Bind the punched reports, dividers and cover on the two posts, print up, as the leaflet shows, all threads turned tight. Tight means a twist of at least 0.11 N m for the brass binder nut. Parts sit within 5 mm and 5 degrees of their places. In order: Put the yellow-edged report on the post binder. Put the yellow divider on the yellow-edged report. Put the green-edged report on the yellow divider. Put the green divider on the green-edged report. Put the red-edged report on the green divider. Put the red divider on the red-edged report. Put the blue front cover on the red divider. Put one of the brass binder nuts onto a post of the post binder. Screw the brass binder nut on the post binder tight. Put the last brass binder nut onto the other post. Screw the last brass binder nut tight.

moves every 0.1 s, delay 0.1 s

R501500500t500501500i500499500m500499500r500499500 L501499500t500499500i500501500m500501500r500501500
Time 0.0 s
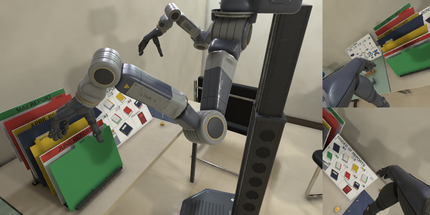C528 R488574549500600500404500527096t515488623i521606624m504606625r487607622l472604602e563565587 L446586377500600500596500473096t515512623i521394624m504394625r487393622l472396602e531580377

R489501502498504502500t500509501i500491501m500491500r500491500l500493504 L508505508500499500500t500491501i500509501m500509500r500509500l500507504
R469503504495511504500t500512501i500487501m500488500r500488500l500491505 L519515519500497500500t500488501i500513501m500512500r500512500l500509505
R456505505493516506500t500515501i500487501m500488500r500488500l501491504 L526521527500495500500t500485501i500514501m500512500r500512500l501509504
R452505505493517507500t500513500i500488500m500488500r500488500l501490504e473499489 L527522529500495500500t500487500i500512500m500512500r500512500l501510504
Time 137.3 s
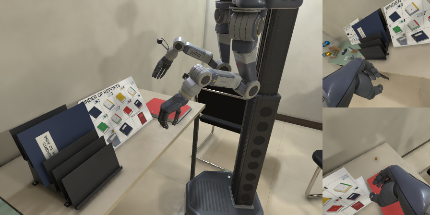C528 R490613576451576458477535591022t515528625i521565625m504565625r488566621l472568609e588602584 L510622449500600500599500517020t515471624i521436626m504436625r488435622l472433609e599597487

R466479483508490500500
R459477481510488500500
R456477480510488500500
R455479481510488500500
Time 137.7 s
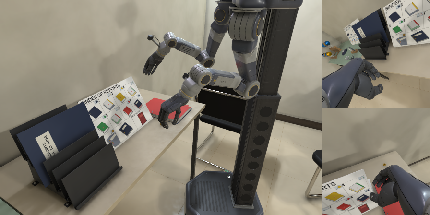C528 R474605568457581461463524590022t515528625i521565625m504565625r488566621l472568609e563591600 L510622450500600500599500517020t515471624i521436626m504436625r488435622l472433609e599597487

R455480483510488500500
R454482484510488501500
R453485486510489501500e458468496
R452487487509489500500e460467492
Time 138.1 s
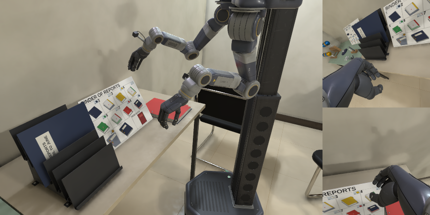C528 R454597560463587467448510585022t515528625i521565625m504565625r488566621l472568609e542578600 L510622449500600500599500517020t515471624i521436626m504436625r488435622l472433609e600597487

R452488488509489500500e464468487
R460491490508491500500e472474486
R479495496505495501500
hold
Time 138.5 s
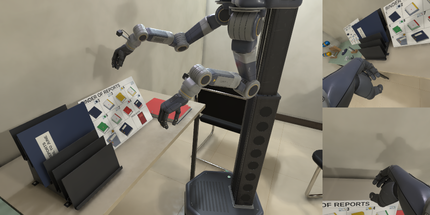C528 R435592555468591473436501577022t515528625i521565625m504565625r488566621l472568609e530567594 L510622449500600500599500517020t515471624i521436626m504436625r488435622l472433609e600597487

R502500502
hold
hold
hold
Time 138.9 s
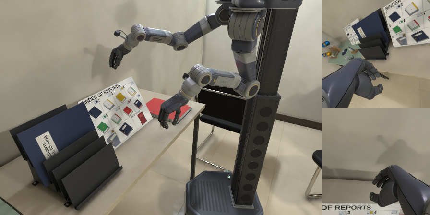C528 R435592555467591473436500577022t515528625i521565625m504565625r488566621l472568609e530567594 L511622450500600500599500517020t515471624i521436626m504436625r488435622l472433609e600597487

R501501501
hold
hold
hold
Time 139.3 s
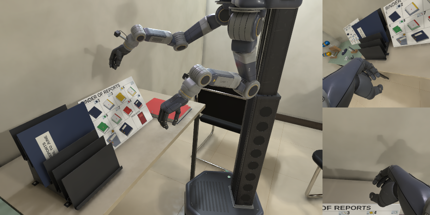C528 R435593555467591473436500577022t515528625i521565625m504565625r488566621l472568609e530567595 L510622449500600500599500517020t515471624i521436626m504436625r488435622l472433609e600597487

R501500500 B503504503
R501500500 B509512510
B516523518
B522532526
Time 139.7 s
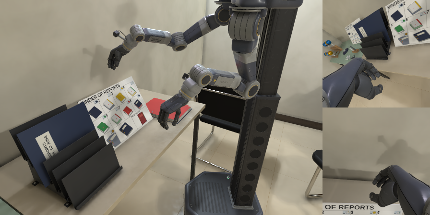C528 R433593550467590472434500576022t515528625i521565625m504565625r488566621l472568609e528567592 L510621446500600499598500519020t515471624i521436626m504436625r488435622l472433609e598597485

B528541533
B532547538
B535551540
B536552542
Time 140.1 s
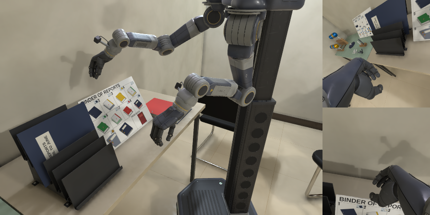C528 R412593507471591469426500567022t515528625i521565625m504565625r488566621l472568609e502567559 L502622413500600500595500531020t515471624i521436626m504436625r488435622l472433609e585597463

B535552542
B533550540
R503498501500500500500 B530545536
B526538531
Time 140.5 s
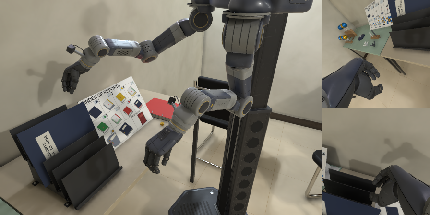C528 R399593463476591466418500558022t515528625i521565625m504565625r488566621l472568609e481567526 L499622380500600500591500542020t515471624i521436626m504436625r488435622l472433609e576597441

B521530524
B515521517
B508510509
hold
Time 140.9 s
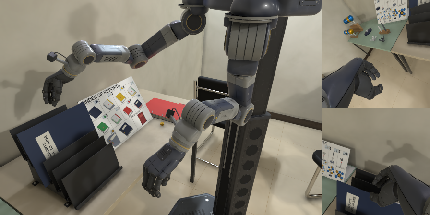C528 R395593443477591465415500553022t515528625i521565625m504565625r488566621l472568609e474567512 L499622365500600500588500547020t515471624i521436626m504436625r488435622l472433609e573597431

R502499504
hold
hold
hold
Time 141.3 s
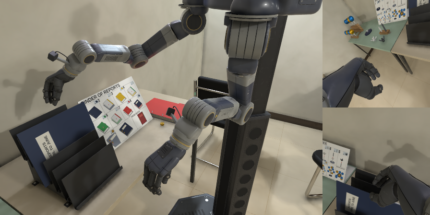C528 R395593445477591464415500553022t515528625i521565625m504565625r488566621l472568609e473567511 L499622367500600499588500547020t515471624i521436626m504436625r488435622l472433609e572597430

hold
hold
hold
hold
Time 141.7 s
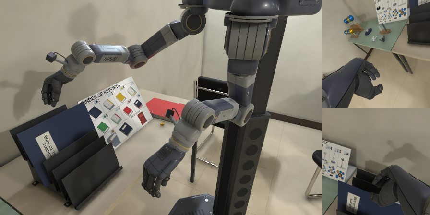C528 R395593443477591464415500553022t515528625i521565625m504565625r488566621l472568609e473567510 L499622366500600500588500547020t515471624i521436626m504436625r488435622l472433609e572597430

R501501502
R499513503
R497526505
R499530504
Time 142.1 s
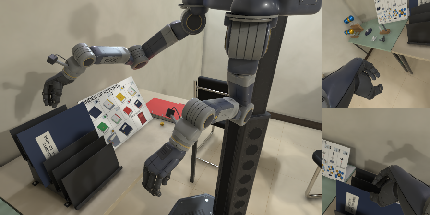C528 R394597444477591464415500553022t515528625i521565625m504565625r488566621l472568609e474568510 L499622366500600500588500547020t515471624i521436626m504436625r488435622l472433609e572597430

R501526502
R504523499
R507521497t500501500i500499500m500499500r500499500l500499500
R508519496e504505499
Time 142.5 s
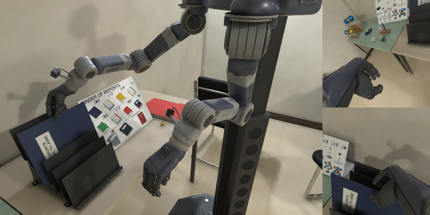C528 R395610444477591464415500553021t515529625i521565625m504565625r488565621l472568609e478574510 L499622366500600500588500547020t515471624i521436626m504436625r488435622l472433609e572597430

R508517496
R504510498
R502503499
hold
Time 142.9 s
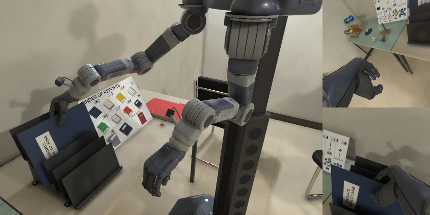C528 R396615443477591464415500553020t515529625i521564625m504564625r488565621l472567609e479575510 L499622366500600500588500547020t515471624i521436626m504436625r488435622l472433609e572597430

Rt500505500i500496500m500496500r500496500l500496500
Rt500506500l500495500
Rt500506500i500495500m500495500r500495500
Rt500505500i500495500m500495500r500495500l500496500
Rt500505500i500495500m500495500r500495500l500496500
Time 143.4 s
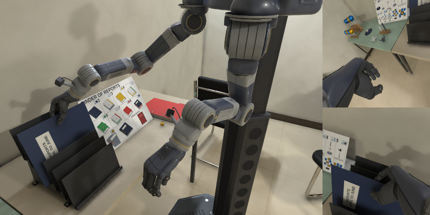C528 R397615443477591464415500553009t515535625i521559625m504559625r488560621l472562609e479575510 L499622366500600500588500547020t515471624i521436626m504436625r488435622l472433609e572597430

Rt500505500i500495500m500495500r500495500l500496500
Rt500505500i500494500m500495500r500495500l500496500
Rt500503500i500499500m500495500r500495500l500496500
Rt500507497i500496498m500500499r500495500l500494500
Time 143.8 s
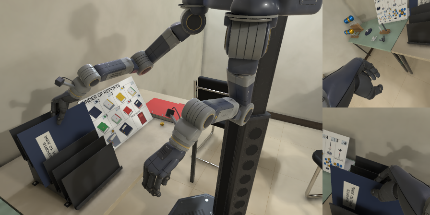C528 R397614443477591464415500553001t515539625i521556626m504554625r488554622l472557609e479575510 L499622366500600500588500547020t515471624i521436626m504436625r488435622l472433609e572597430

Rt501515494i499493497m500499498
Rt502522490i499489495m500497497r500497499
Rt502523490i499489495m500495497r501496498l501499500
R501497501t502521491m500496498
R501486501l501498499
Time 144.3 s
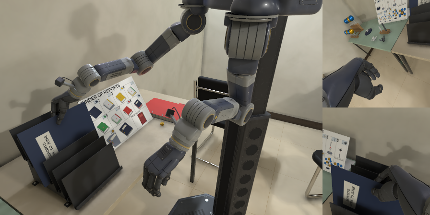C528 R397615443478591464415500553000t515541624i521555625m504553624r487551622l472553609e479575510 L499622366500600500588500547020t515471624i521436626m504436625r488435622l472433609e572597430

R501472501
R501461501
R501455501e488484501
R501452500e486480501
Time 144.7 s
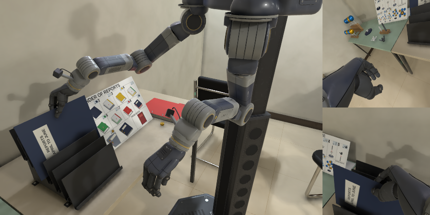C528 R397602443477591464415500553000t515542624i521555625m504553624r488551622l472552609e476571511 L499622366500600500588500547020t515471624i521436626m504436625r488435622l472433609e572597430

R501450500e486478499
R501449500e486477497
R501449500
R501450500
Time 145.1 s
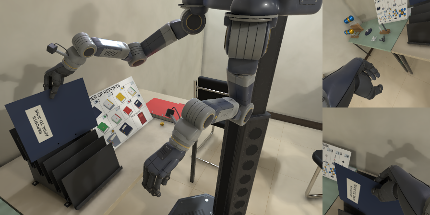C528 R397581443477591464415500553000t515542624i521555625m504553624r488550622l473551608e470561510 L499622366500600500588500547020t515471624i521436626m504436625r488435622l472433609e572597430

R501450499
R502450500e488471494
R502453500e489470495
R501471500e494482496
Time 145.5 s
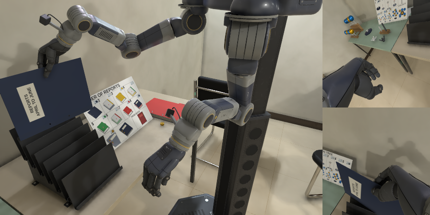C528 R397559443477591464415500553000t515542624i521555625m504553624r488550621l473551608e465550507 L499622366500600500588500547020t515471624i521436626m504436625r488435622l472433609e572597430

R501490500
hold
R501499501
hold
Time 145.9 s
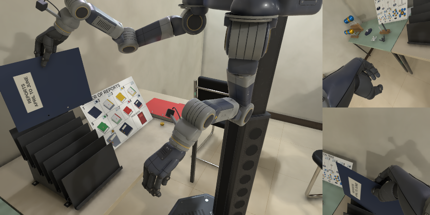C528 R397555443478591464415500553000t515542624i521555625m504553624r488550621l473551608e464548506 L499622366500600500588500547020t515471624i521436626m504436625r488435622l472433609e572597430

hold
R502498500
hold
R502498500
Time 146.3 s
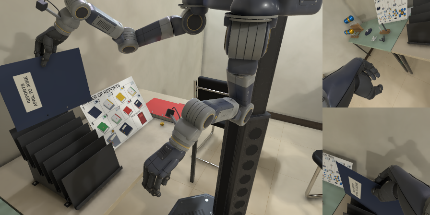C528 R397554443477591464415500553000t515542624i521555625m504553624r488550621l473551608e464548507 L499622366500600500588500547020t515471624i521436626m504436625r488435622l472433609e572597430

hold
hold
Rt501520491i500488495m500498499l500501500
B496495495
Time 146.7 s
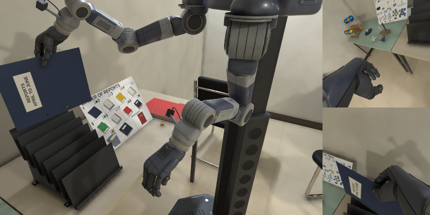C528 R397554443477591464415500553000t515542624i521555625m504553624r488550621l473551608e464548507 L499622366500600500588500547020t515471624i521436626m504436625r488435622l472433609e572597430

B489486487
B481475478
B474466470
B468459463
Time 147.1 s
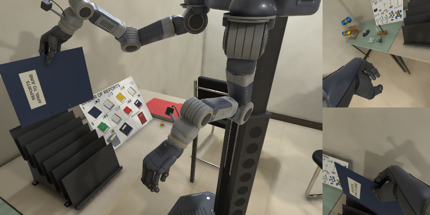C528 R399555453476591466417499556000t515541624i522554625m504553624r488550622l473552608e469548517 L498623373500600500590499544020t515471624i521436626m504436625r488435622l472433609e574597437

B464454459
B462451456
B461450455
B462452456
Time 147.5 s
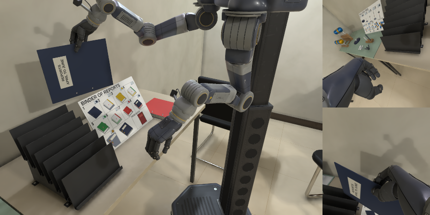C528 R411554499472591468425500566000t515541624i522554625m504553624r488550622l473552608e488548551 L500622407500600500595500532020t515471624i521436626m504436625r488435622l472433609e583597458

B465456459
B469461464
Ri498489496m501498500r500496498 B475468471
B482477479
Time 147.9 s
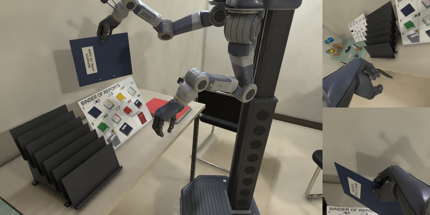C528 R429554541468590472433500575000t515541624i522554625m504553624r488550622l473552608e511548582 L506622439500600499598500520020t515471624i521436626m504436625r488435622l472433609e593597478

B490487488
hold
hold
hold
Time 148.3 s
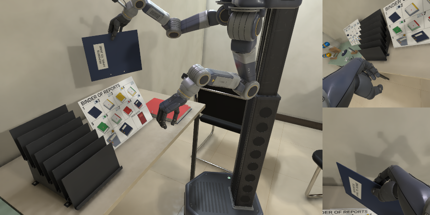C528 R436554554467591473437500577000t515542624i521555625m505553625r487550621l473552608e520548591 L508622448500600499599500516020t515471624i521436626m504436625r488435622l472433609e597597484

hold
hold
hold
hold
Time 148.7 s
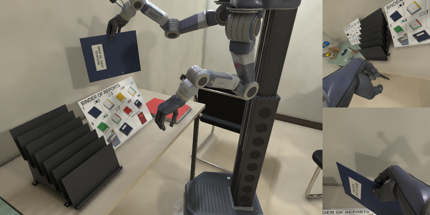C528 R435554553467591473437500577000t515542624i521555625m505553625r487550621l473552608e520548592 L508622447500600500599500516020t515471624i521436626m504436625r488435622l472433609e598597485

hold
hold
hold
R524497507495502501500
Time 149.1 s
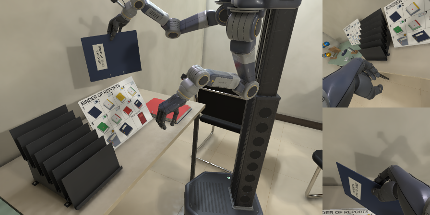C528 R436554553467591473437500577000t515542624i521555625m505553625r487550621l473552608e520548592 L508622448500600500599500516020t515471624i521436626m504436625r488435622l472433609e598597485

R546496515490505501500
R555498520488506501500
R555499520488506501500e525526522
R553502519488506500500e526526519
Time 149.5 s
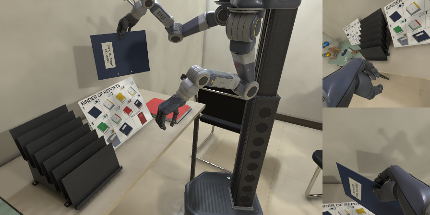C528 R450553559464587465441508580000t515542624i521555625m505553625r487549621l473552608e526557599 L508622448500600500599500516020t515471624i521436626m504436625r488435622l472433609e598597485

R551504518488506500500e528528515
R551507519487506500500e532529513
R551508520486507500500t500520492i499488495e537524519
R551511521486507501500e546520525
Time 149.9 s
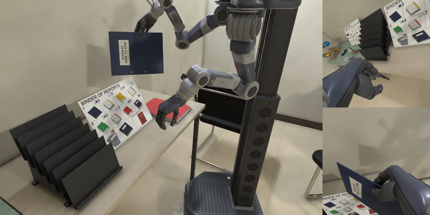C528 R474556568459577452450525583000t515542624i521555625m505553625r487549621l473552608e543571609 L508622448500600500599500516020t515471624i521436626m504436625r488435622l472433609e598597485

R551515522486507501500e556519526
R549519522485507500500e565522519
R547523521484507500500e570530502
R544526521484507501500e569540476
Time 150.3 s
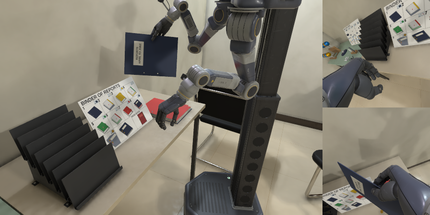C528 R495562579452565441459543580000t515541624i520554625m505553625r487549621l473552608e570582617 L508622448500600500599500516020t515471624i521436626m504436625r488435622l472433609e598597485

R541529520484507501500e563545451 L500501502
R538533520484507501500 L498509517499500497500
R535536520485508501500 L496517534498501494500
R530539520485508501500 L494520543497501494500
